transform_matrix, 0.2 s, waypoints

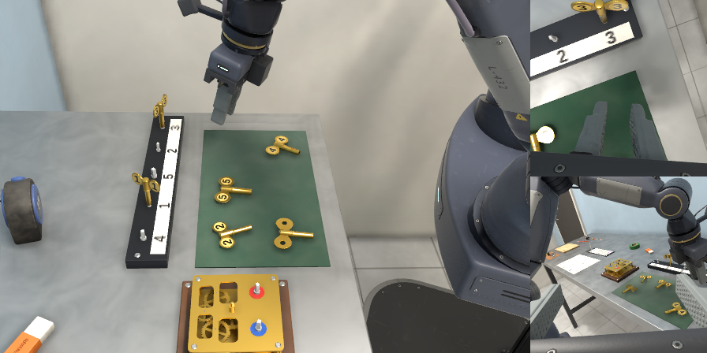R 272 -74 240, 29 96 -7, 94 -30 -16, 110. L 526 129 62, 24 2 -97, -6 -100 -4, 22. Base. Camera 265 748 510, 22 -72 -65, -94 -33 5
right matrix: 0.176 0.942 0.288 0.272 0.020 -0.295 0.955 -0.074 0.984 -0.162 -0.070 0.240; gripper: 0.110
left matrix: 0.970 -0.056 0.237 0.526 -0.063 -0.998 0.022 0.129 0.235 -0.037 -0.971 0.062; gripper: 0.022
base: 0.000 0.000 0.000

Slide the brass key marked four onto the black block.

right matrix: 0.174 0.942 0.287 0.272 0.020 -0.295 0.955 -0.074 0.984 -0.161 -0.070 0.240
left matrix: 0.994 -0.081 0.075 0.513 -0.083 -0.996 0.028 0.124 0.073 -0.034 -0.997 0.064
